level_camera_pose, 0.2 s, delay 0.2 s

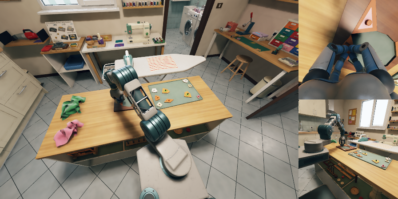R -267 713 557, 1 100 0, 99 -1 -17, 7, tips 0 -12 157, 13 0 157, 0 14 157, -13 0 158. Base. Camera 752, 0 78 62, 100 0 0
R433678389501600500599499483007t500500500i500500500m500500500r500500500 B500500500

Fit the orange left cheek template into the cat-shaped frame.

R433678389501600501599499483016t500494501i506500501m500506501r494500500
